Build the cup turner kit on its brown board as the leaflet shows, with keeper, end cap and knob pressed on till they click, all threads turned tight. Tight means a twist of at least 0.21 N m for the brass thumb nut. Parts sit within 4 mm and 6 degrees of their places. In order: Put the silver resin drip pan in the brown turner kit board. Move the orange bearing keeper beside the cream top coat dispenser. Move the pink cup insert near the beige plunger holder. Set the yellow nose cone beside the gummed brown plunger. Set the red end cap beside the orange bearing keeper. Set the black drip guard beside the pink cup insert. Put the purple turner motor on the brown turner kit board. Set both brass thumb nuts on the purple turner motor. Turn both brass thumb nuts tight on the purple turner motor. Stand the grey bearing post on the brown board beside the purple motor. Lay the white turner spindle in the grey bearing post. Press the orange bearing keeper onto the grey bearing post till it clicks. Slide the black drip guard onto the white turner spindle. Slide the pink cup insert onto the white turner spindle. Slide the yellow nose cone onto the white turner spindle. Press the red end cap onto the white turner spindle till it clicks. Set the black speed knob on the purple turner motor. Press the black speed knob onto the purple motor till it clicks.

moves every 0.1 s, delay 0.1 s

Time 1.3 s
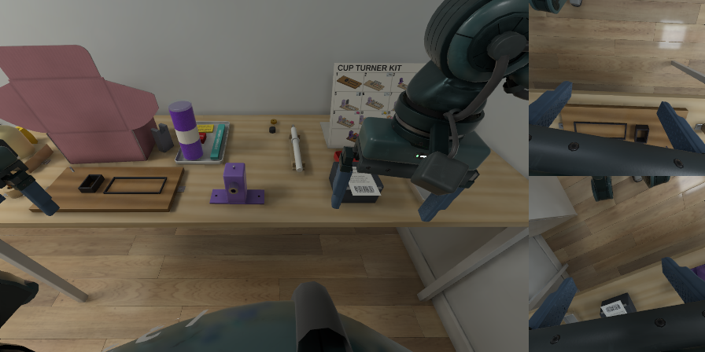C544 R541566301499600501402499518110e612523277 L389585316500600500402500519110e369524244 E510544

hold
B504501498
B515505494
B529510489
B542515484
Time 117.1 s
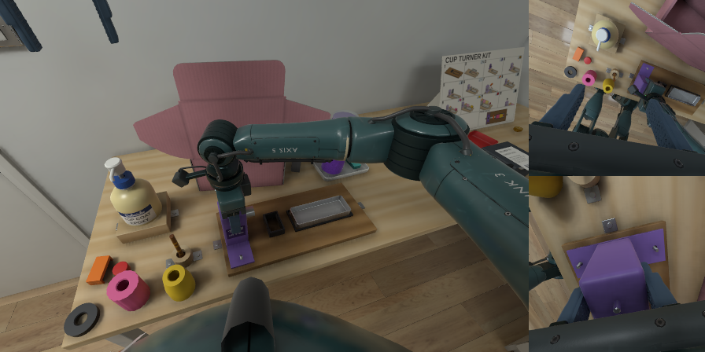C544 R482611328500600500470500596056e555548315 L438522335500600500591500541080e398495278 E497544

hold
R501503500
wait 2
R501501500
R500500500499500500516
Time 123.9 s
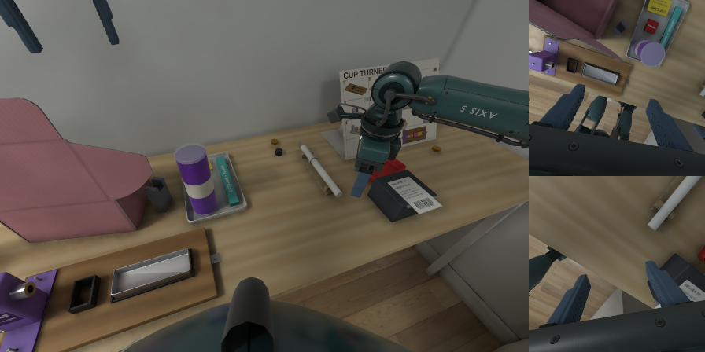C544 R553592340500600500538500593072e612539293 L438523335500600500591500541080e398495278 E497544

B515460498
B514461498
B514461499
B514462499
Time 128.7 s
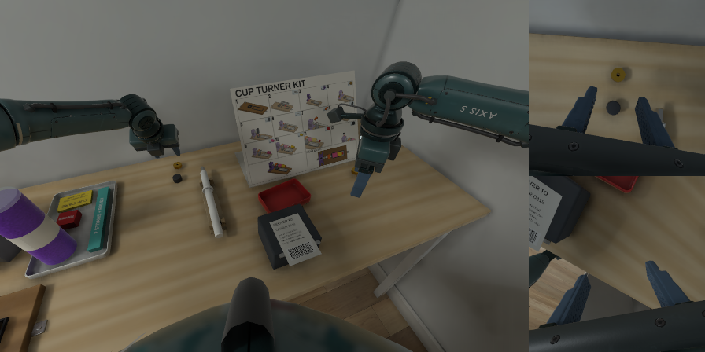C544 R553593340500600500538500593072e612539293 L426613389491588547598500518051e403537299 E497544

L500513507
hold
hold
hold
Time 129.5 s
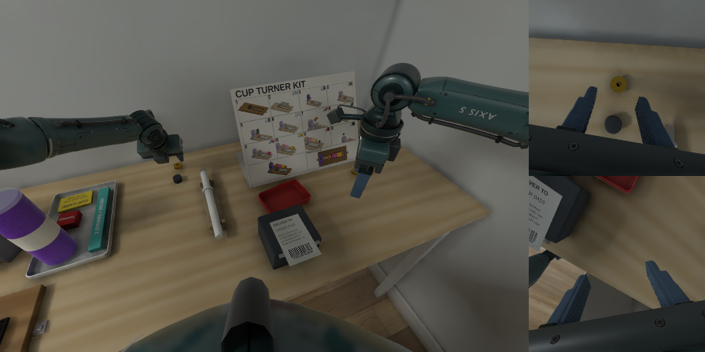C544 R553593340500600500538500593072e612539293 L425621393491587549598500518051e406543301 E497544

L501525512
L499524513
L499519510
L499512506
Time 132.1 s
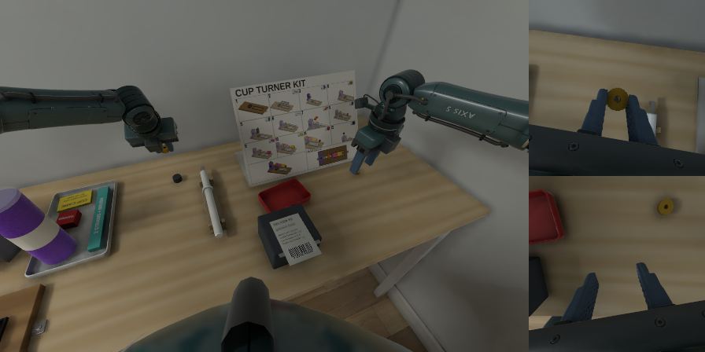C544 R565602365496600509586499550050e608544297 L429599380487587548597500525025e397527294 E497544

R523516543506532501500 L507445462499496500500e484472476
R520519539505528500500 L507447462499495500500e487474476
R517522535505525500500 L507447461500495500500e490475476
R512523524504517500500 L508446461500495499500e492476477
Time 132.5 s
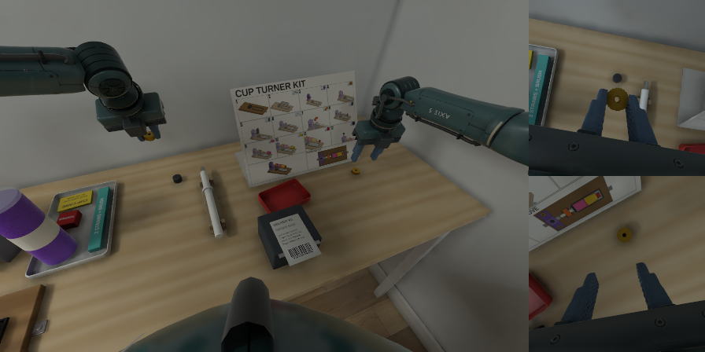C544 R575610383499599517600500507050e599548303 L431576364484587548595500531025e390515284 E497544

R505522512502507500500 L508446462499495499500e494478478
R501515505 L507448463499495500500e497479480
L506453466499496500500e499481482
L505463473499497500500
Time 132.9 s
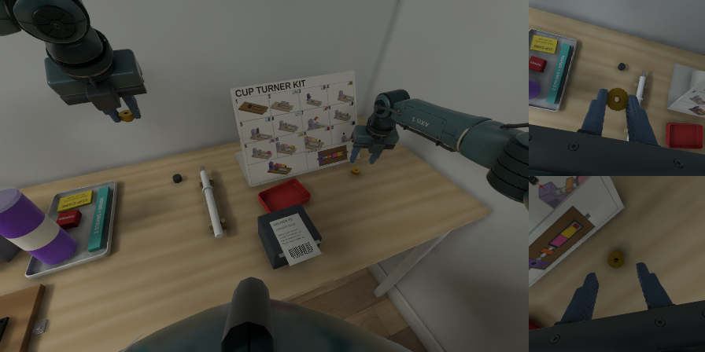C544 R578619390502598519600500491050e592552306 L435554347481587547593500538025e387505274 E497544

L504473481500498500500
L502486490
L501494497
hold
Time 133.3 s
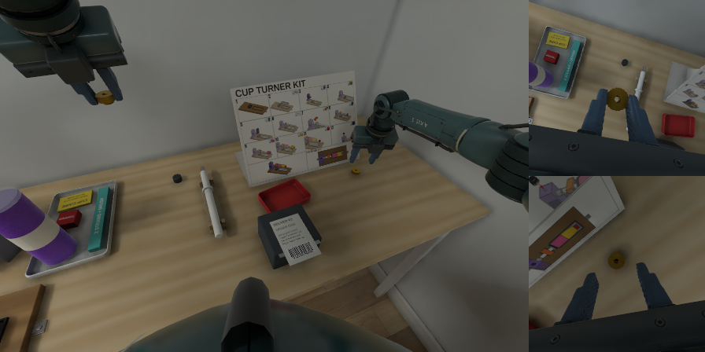C544 R578619390502598520600500491050e592552306 L436542338480586546591500541025e387501269 E497544

hold
R500511501
R499522502
R499528504
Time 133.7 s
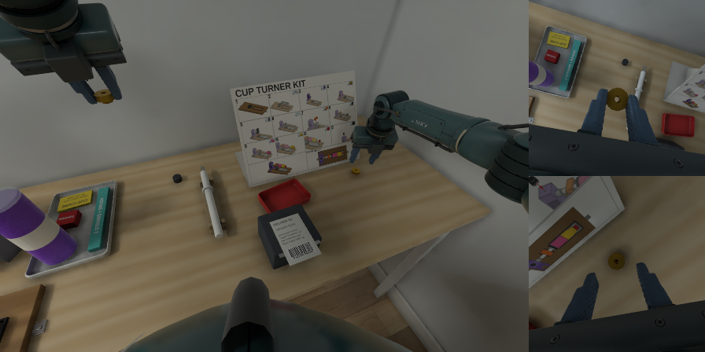C544 R578620390502598520600500491050e592553306 L436542338480587546591500541025e387501269 E497544

R500526505
R500520504
R499513503
R500506501
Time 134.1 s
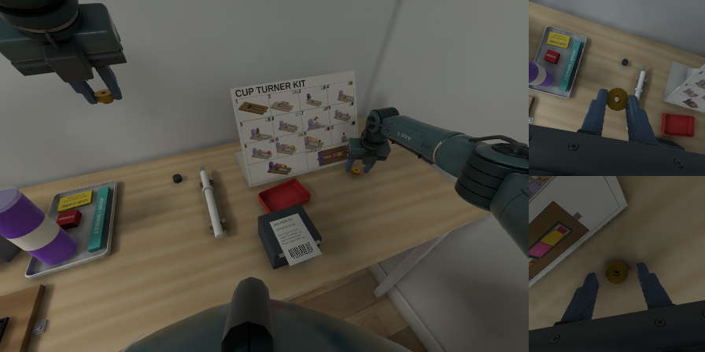C544 R578631391502598520600500491050e584559308 L436542338480587546591500541025e387501269 E497544

R500502500
hold
hold
R500500500500500500460
R500500500500500500460
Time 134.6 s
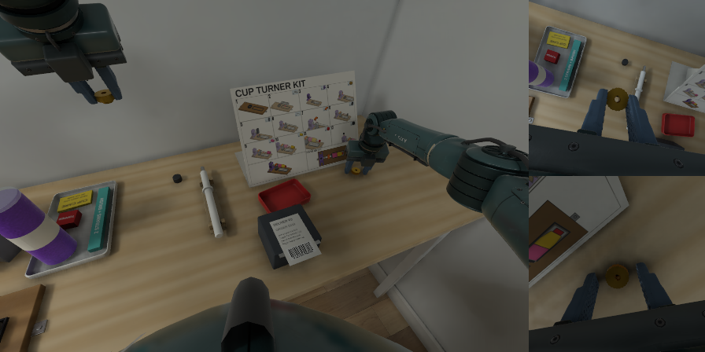C544 R578633392502598520600500491050e583560309 L436542338480587546591500541025e387501269 E497544

R500500500500500500460
R500500500500500500460
hold
hold
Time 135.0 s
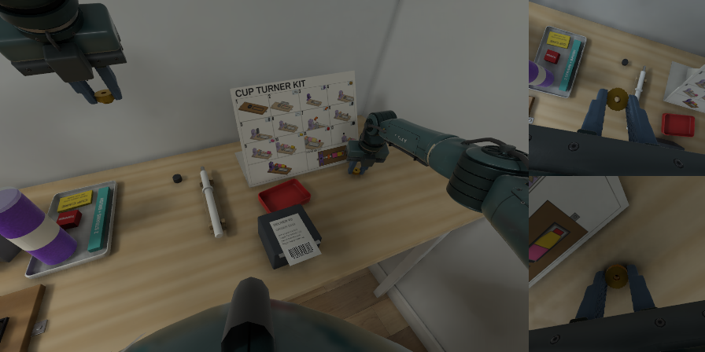C544 R578633392502598520600500491027e583560309 L436542338480587546591500541025e387501269 E497544

hold
hold
R500486499
R499472497500498500500
R496466487500493500500
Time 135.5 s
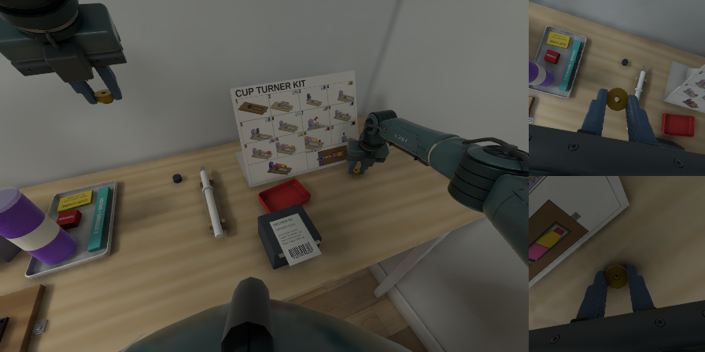C544 R578631392502598520600500491026e584559308 L436542338480587546591500541025e387501269 E497544

R491468475500488500500
R489467468499484500500
R486463462499480501500
R483459456499477501500
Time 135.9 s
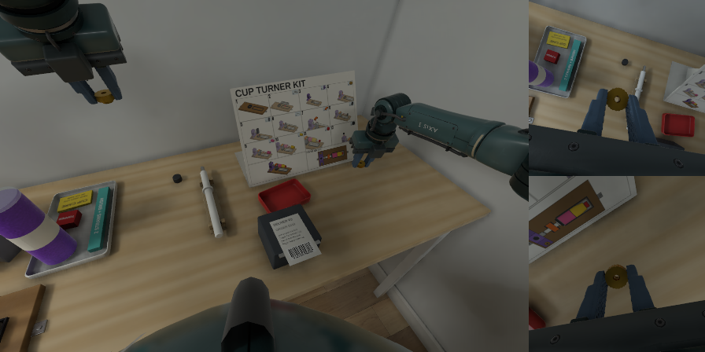C544 R575617383499598520600499507026e600551302 L436542338480587546591500541025e387501269 E497544

R483458453499476501500
R482458454499476501500
R483458455499476500500
R483458454499476500500
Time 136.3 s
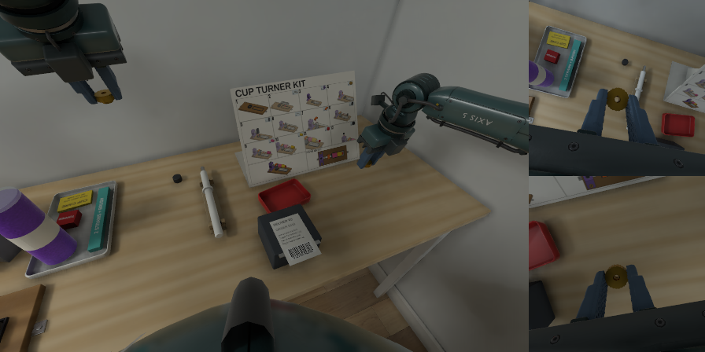C544 R567599364492598519591500541026e614543291 L436542338480587546591500541025e387501269 E497544

R483457454499476501500
R483457454499476501500
R483457455499475500500
R483458455499476500500e506486490
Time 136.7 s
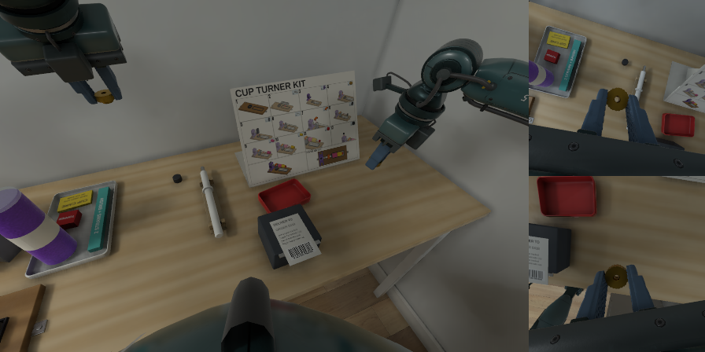C544 R560581344486598515572500570026e621538283 L436542338480587546591500541025e387501269 E497544

R485461458499478500500e504485492
R487466463499481501500
R490474473499485501500
R493483482499490500500
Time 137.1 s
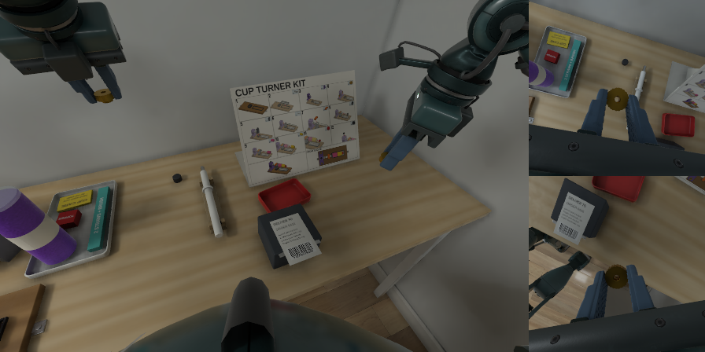C544 R554564326483598510546499589026e623532279 L436541338480587546591500541025e387500269 E497544

R496491491499495500500
hold
hold
hold
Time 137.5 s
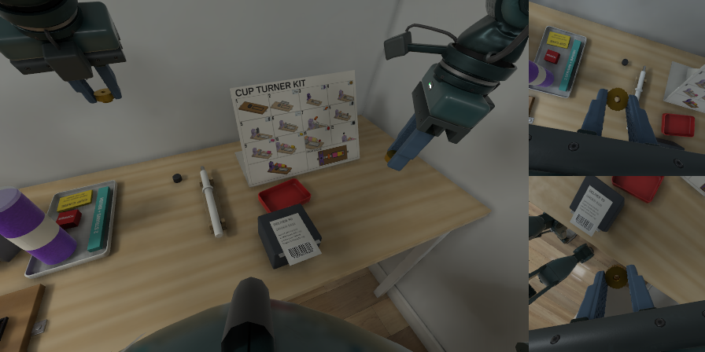C544 R552559321482598507537500593026e622531279 L436541338480587546591500541025e387500269 E497544

B500501501
B500503503
B500506506
B500509509
B500511512
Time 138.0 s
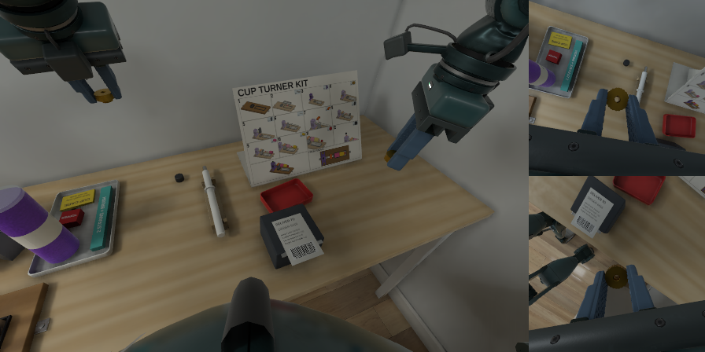C544 R552559321482598507537500593026e622531279 L436541338480587546591500541025e387500269 E497544

B499514515
B499517517
B499520520
B499522523
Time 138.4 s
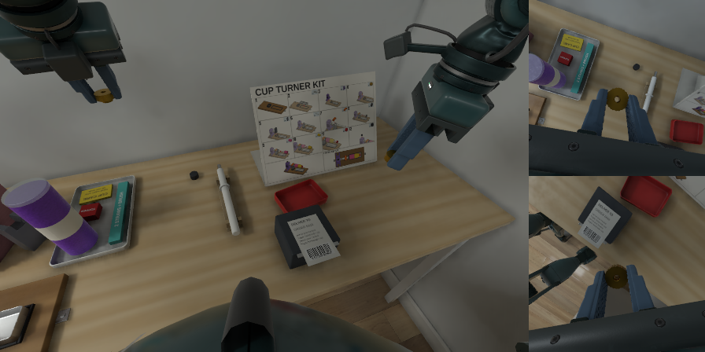C544 R552560321482598507537500593026e622531279 L436541338480587546591500541025e387500269 E497544

B499523525
R500500500 B499526527
B499528529
B499530531
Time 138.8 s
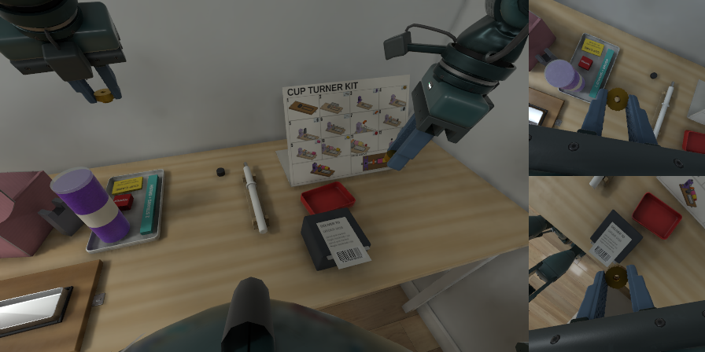C544 R552560321482598507537500593026e622531279 L436541338480587546591500541025e387500269 E497544

B499532534
B498533535
B498535536
B498536538
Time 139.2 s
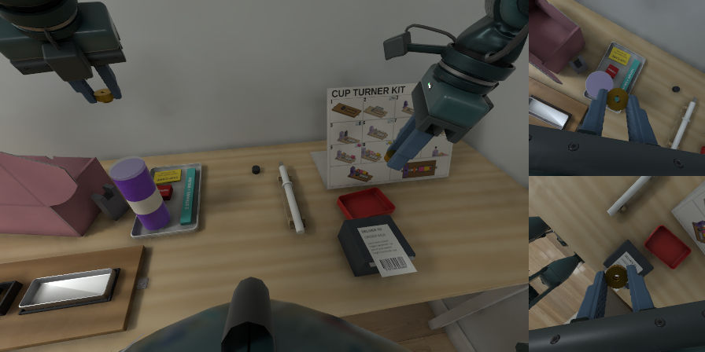C544 R552560321482598507537500593026e623531279 L436541338480587546591500541025e387500269 E497544

B498537540
B498538540
B498539540
B498540541
